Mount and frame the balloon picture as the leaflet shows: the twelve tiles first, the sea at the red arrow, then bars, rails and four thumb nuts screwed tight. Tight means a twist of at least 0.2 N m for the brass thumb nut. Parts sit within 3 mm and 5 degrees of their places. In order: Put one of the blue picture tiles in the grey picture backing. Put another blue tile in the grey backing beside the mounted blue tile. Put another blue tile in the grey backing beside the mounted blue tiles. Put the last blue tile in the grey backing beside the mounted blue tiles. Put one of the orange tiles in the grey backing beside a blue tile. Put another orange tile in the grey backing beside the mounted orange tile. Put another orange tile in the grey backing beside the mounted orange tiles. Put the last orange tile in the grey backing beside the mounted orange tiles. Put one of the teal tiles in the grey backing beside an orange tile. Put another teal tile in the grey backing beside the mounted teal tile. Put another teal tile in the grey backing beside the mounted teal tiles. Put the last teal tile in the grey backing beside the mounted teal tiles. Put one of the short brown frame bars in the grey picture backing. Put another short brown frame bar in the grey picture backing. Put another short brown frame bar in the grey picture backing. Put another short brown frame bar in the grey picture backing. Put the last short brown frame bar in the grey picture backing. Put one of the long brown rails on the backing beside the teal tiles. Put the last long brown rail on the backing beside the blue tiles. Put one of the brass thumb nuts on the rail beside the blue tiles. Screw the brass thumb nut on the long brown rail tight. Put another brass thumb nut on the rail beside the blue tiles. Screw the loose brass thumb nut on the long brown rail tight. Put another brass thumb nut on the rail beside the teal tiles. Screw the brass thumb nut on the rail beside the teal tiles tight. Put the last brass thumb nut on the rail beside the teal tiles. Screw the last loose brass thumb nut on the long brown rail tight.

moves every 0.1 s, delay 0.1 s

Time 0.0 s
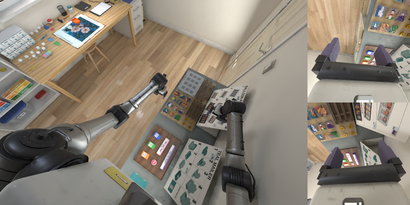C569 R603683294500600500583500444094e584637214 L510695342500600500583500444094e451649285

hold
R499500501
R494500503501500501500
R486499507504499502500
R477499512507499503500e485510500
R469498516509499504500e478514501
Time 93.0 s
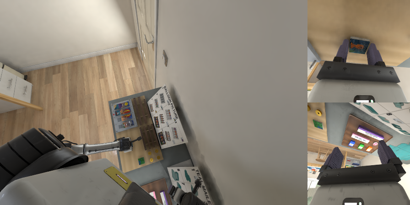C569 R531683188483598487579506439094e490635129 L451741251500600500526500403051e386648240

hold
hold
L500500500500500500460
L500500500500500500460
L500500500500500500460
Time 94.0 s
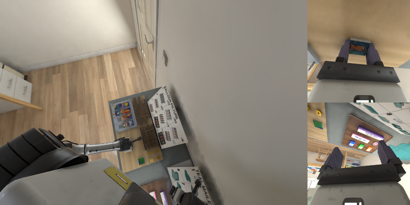C569 R531683188483598487579506439094e490635129 L452742251500600500526500403044e386648240

L499474502500497500500
L494469511500481500500
L488471521500462500500
L485482528500449500500
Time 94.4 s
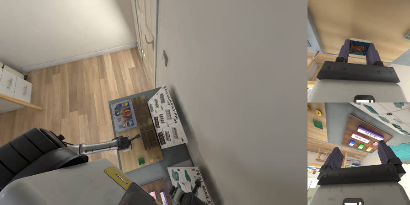C569 R531683188483598487579506439094e490635129 L449730256500600500549500413044e381644237

L484493531500443500500
L484499532500442500500
L483500532500442500500
L483500532501442500500
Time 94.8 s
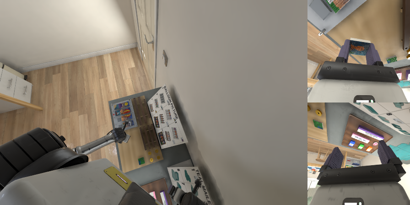C569 R531683188483598487579506439094e490635129 L443728269500600499597500476044e385645225

L484500532501442500500
L484500532500442501500
L483500532500442501500
L484501532500442500500
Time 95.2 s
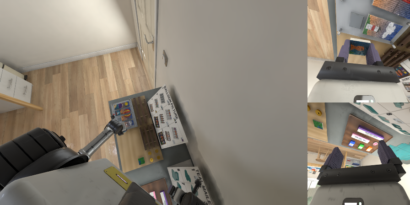C569 R531683188483598487579506439094e490635129 L436728282500600499583500556044e398650217

L484501532500442500500
L484500533500442501500
L485500533500443501500e543514513
L486504529500447501500e538512518
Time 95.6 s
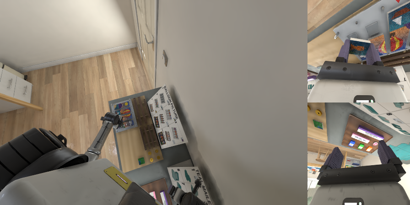C569 R531683188483598487579506439094e490635129 L429729295501600499515501599044e417656219

L488508525500456501500
L493514516501472501500
L498517508501487501500
L499513502
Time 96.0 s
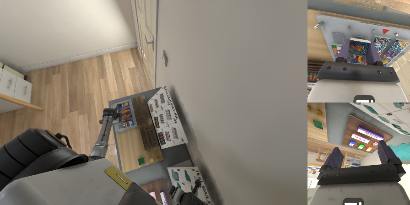C569 R531683188483598487579506439094e490635129 L426734302500600500471500596044e426659225

hold
L500500501500500500500
L500500500
hold
L500501500
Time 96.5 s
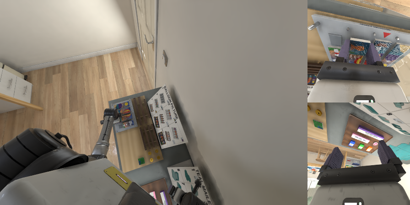C569 R531683188483598487579506439094e490635129 L426735302500600500471500596044e426659226

L499503500
L499504501
L500504501
L501504501
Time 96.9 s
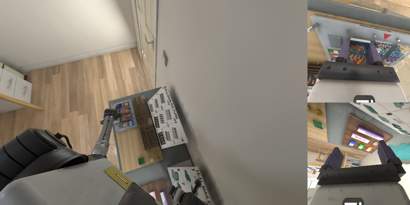C569 R531683188483598487579506439094e490635129 L425737302500600500471500596044e426659227

L501504500
L500504500
L500503500
L500503500
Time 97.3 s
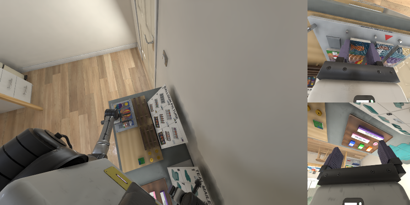C569 R531683188483598487579506439094e490635129 L425738302500600500471500596044e427659227

L500503500
L500503500
hold
hold
L500500500
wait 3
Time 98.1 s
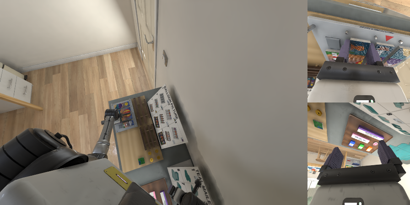C569 R531683188483598487579506439094e490635129 L425739302500600500471500596044e427659227

L500500500500500500514
L500500500500500500506
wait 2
L500495500
L500484500500501500500
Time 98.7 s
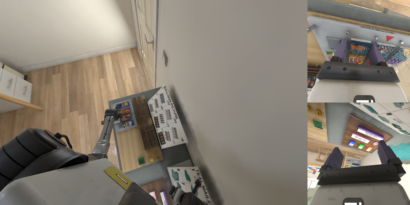C569 R531683188483598487579506439094e490635129 L426739302500600500471500596053e427659227

L506476491500505500500
L518477472500516500500
L529483454500525500500
L535492444500530500500e491484452
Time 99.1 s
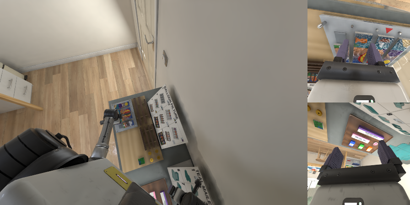C569 R531683188483598487579506439094e490635129 L430730295500600500485500599050e426656215

L537497442500532500500e489482456
L537500442499533500500
L537500441499533499500
L538501442500533499500e479482474
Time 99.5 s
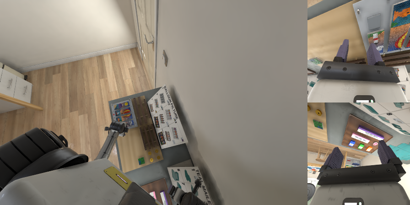C569 R531683188483598487579506439094e490635129 L445728272499600500530500596050e422649199

L537500442500533499500e474484482
L535500442500533500500e480486485
L537500442499532500500e491488485
L538501442499532500500e496491487
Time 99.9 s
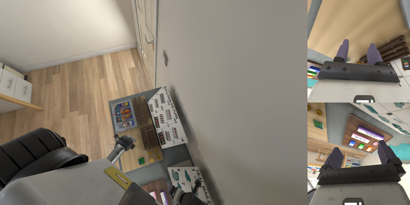C569 R535681189483598487580506440094e495633129 L463726247500600500569500572050e419640190

L535502445500531499500
L531504450500528499500
L524508461500522500500
L515513478499513500500
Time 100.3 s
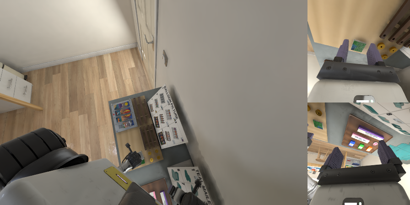C569 R531683188483598487579506439094e490635129 L474730226500600500593500537050e416641188

L506515492
L501509499500501500500
L500503500500500500500
L500500500
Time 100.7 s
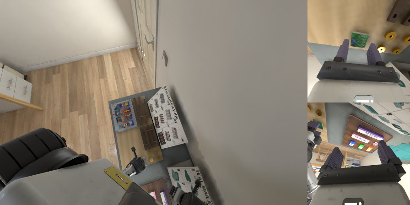C569 R531683188483598487579506439094e490635129 L477734222500600500596500529050e417642189

hold
hold
L500509500
L500517501
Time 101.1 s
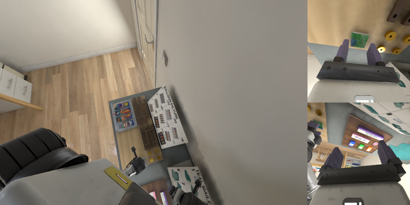C569 R531683188483598487579506439094e490635129 L476734222500600500596500529050e418643190

L500519501
L500515500
L499509499
hold
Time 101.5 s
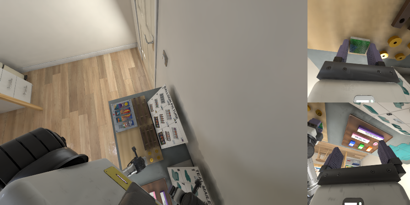C569 R531683188483598487579506439094e490635129 L476741223500600500596500529050e420645192

hold
hold
L500500500500500500460
L500500500500500500460
L500500500500500500460
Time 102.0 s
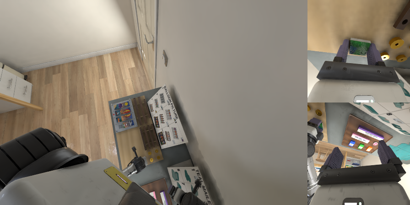C569 R531683188483598487579506439094e490635129 L476742223500600500596500529045e419645192

L500500500500500500460
L500497500500500500490
L500486500500500500490e493496497
L498475503500502500490
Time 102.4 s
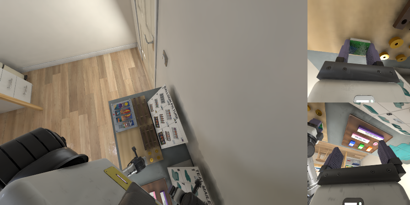C569 R531683188483598487579506439094e490635129 L476739223500600500596500529044e418644192

L487470518500513500500
L475472536500524500500
L464482550500533500500
L461492556500538500500e447510563
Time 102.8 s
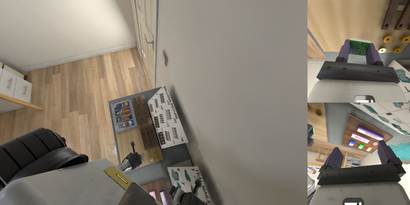C569 R531683188483598487579506439094e490635129 L468729235500600500600500501044e404645200

L460499558500540500500e448507573
L459500559500540500500
L459501557500539500500
L459500557500539500500
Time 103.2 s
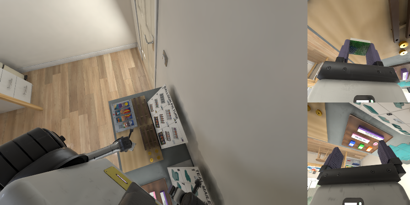C569 R531683188483598487579506439094e490635129 L451729258500600500585500447044e384645230

L459500557500539500500
L460501557499539500500
L464504551499535500500
L470508543500529500500
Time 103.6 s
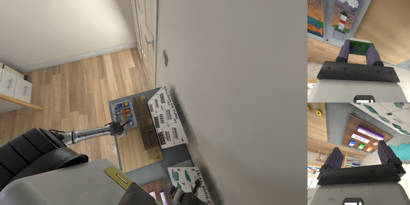C569 R531683188483598487579506439094e490635129 L435729281500600500545500411044e372636257

L481514526500519500500
L492517511
L499513501500502500500
L500505499
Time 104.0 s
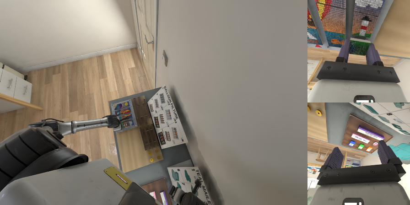C569 R531683188483598487579506439094e490635129 L430735288500600499529499404044e373635264

hold
hold
hold
L500501499
L500503499
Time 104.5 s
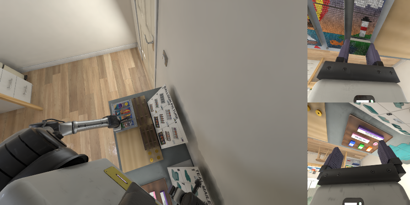C569 R531683188483598487579506439094e490635129 L430735288500600500529500404044e373635264

L500504500
L500504500
L500504500
L501504500
